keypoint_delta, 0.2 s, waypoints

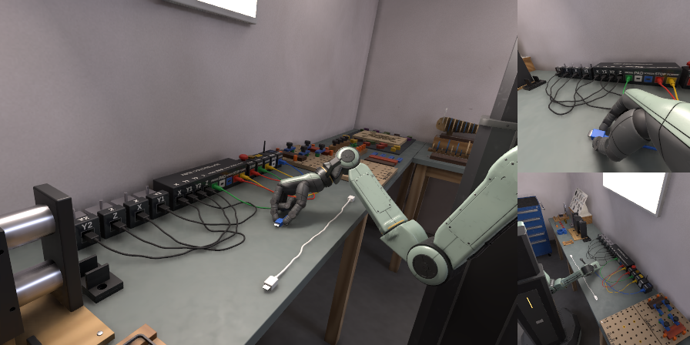R 104 409 801, -30 76 -57, -88 0 47, 3, tips 22 39 148, 21 71 149, 9 52 80, -13 49 72. Base. Camera 425, 3 33 94, 100 -9 0

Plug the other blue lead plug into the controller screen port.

R500492500496500502504500498t499520493i503482493m500500497r500501498 B500500500
